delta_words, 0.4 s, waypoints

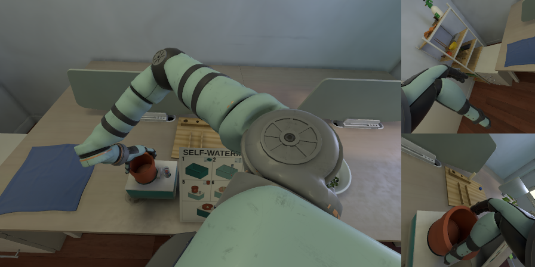R -199 563 350, 1 100 0, 73 -1 69, 81, tips 13 -14 102, 18 86 104, 4 86 106. L -545 90 -187, 0 100 0, 80 0 -59, 81, tips 13 10 103, 18 -89 104, 3 -90 105. Base. Head -54 48. Camera 1482, 2 75 66, 100 -3 0

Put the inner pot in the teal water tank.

R down 7 close 8t498522503i499473502m501481500 B500500500 E501500
